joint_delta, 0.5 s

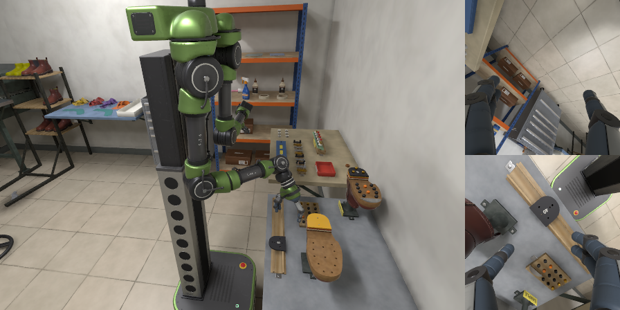R joints -35 -11 104 -38 -79 -107, 391 -87 938, 0 -1 -100, -82 57 0, 91, tips 0 -54 146, 12 54 147, -12 53 146. L joints 79 -14 117 -28 -108 -33, 83 564 1005, -2 48 -88, -70 -63 -33, 126, tips 0 75 145, 12 -74 147, -12 -74 147. Torso joints 818. Base. Camera 306 -954 1703, -16 86 -48, 99 16 -3

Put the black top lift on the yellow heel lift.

R538435410545792347499t500501500i500500500m500500500
